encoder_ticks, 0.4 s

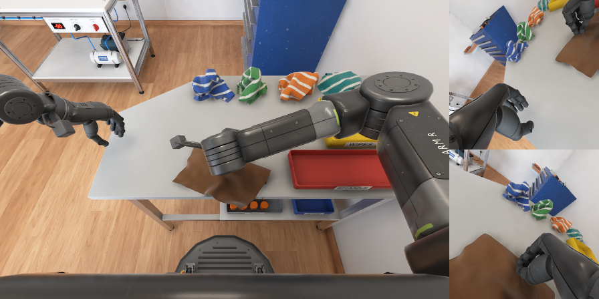R joints 83 15 -103 119 41 -100 119, 383 -6 49, 1 0 -100, 97 -23 1, 0, tips 15 35 124, 21 48 125, 4 50 126, -13 51 121, -27 53 109. L joints 74 80 -79 117 82 -52 2, 414 320 97, -7 5 -100, -82 57 9, 29, tips 15 -25 125, 21 -69 125, 4 -69 126, -13 -69 122, -28 -72 109. Torso joints 278. Base. Head 0 55. Camera 89 2 554, 53 0 -85, 0 -100 0
2990,2219,873,3402,2510,909,3404,0,15,35,124,21,48,125,4,50,126,-13,51,121,-27,53,109,2886,2961,1146,3376,2982,1455,2070,29,15,-25,125,21,-69,125,4,-69,126,-13,-69,122,-28,-72,109,278,0,0,2048,2049,2674

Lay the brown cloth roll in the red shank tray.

2995,2231,875,3416,2512,911,3396,19,15,27,125,21,65,126,4,64,126,-13,65,121,-27,65,109,2882,2957,1145,3390,2960,1457,2099,49,15,-13,125,21,-81,125,4,-81,126,-13,-80,122,-27,-82,109,278,0,0,2048,2049,2673
